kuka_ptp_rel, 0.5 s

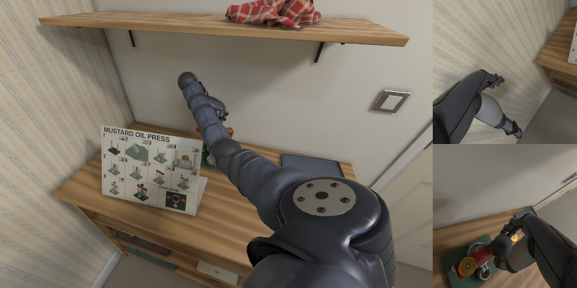R joints 58 23 6 54 -34 -114 82, 575 -552 223, 0 0 -100, -48 -88 0, 46, tips 14 16 125, 24 77 126, 6 76 126, -10 43 56, -22 42 51. L joints 88 52 -55 105 68 -98 45, 555 253 428, 0 0 -100, -100 0 0, 96, tips 15 12 123, 21 -106 124, 4 -106 125, -13 -107 122, -28 -104 102. Torso joints 801. Base. Head -47 41. Camera 107 -61 671, 51 -55 -66, -73 -68 0

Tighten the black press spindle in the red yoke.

R: PTP_REL {A1 -16.34, A2 5.78, A3 3.43, A4 26.21, A5 21.66, A6 12.89, A7 -38.92}
R: GRIP(57.5)
R: SET_thumb({thumb_x 0.0, thumb_y -4.3, thumb_z 0.1})
R: SET_index({index_x 0.1, index_y 5.0, index_z 0.1})
R: SET_middle({middle_x -0.2, middle_y 6.9, middle_z 0.3})
R: SET_ring({ring_x 0.1, ring_y -1.2, ring_z 5.1})
R: SET_little({little_x -0.6, little_y 0.2, little_z 2.3})
L: PTP_REL {A1 -0.02, A2 0.06, A3 0.02, A4 0.02, A5 0.02, A6 0.03, A7 -0.02}
